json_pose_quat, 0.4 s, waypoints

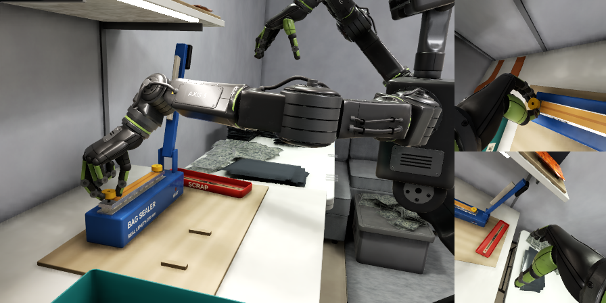R 423 69 405, 0 0 -100, 100 0 0, 96, tips 15 -12 123, 21 106 124, 4 106 125, -13 107 122, -28 104 102. L 566 574 121, 3 -2 -100, -59 -81 0, 19, tips 15 -24 124, 23 -59 125, 7 -57 125, -10 -42 56, -22 -42 51. Base. Camera 39 1050 385, 46 -85 -25, -87 -48 4
{"right": {"position": [0.423, 0.069, 0.405], "rotation": [0.001, 0.707, 0.707, -0.001], "gripper": 0.096, "thumb": [0.015, -0.012, 0.123], "index": [0.021, 0.106, 0.124], "middle": [0.004, 0.106, 0.125], "ring": [-0.013, 0.107, 0.122], "little": [-0.028, 0.104, 0.102]}, "left": {"position": [0.566, 0.574, 0.121], "rotation": [0.004, 0.951, -0.310, 0.018], "gripper": 0.019, "thumb": [0.015, -0.024, 0.124], "index": [0.023, -0.059, 0.125], "middle": [0.007, -0.057, 0.125], "ring": [-0.010, -0.042, 0.056], "little": [-0.022, -0.042, 0.051]}, "base": [0.000, 0.000, 0.000]}

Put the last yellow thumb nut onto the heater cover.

{"right": {"rotation": [0.000, 0.707, 0.707, 0.000]}, "left": {"position": [0.566, 0.574, 0.115], "rotation": [0.003, 0.935, -0.355, 0.018], "gripper": 0.004, "thumb": [0.016, -0.041, 0.120], "index": [0.022, -0.050, 0.122], "middle": [0.005, -0.048, 0.121], "ring": [-0.010, -0.041, 0.057], "little": [-0.021, -0.042, 0.051]}}
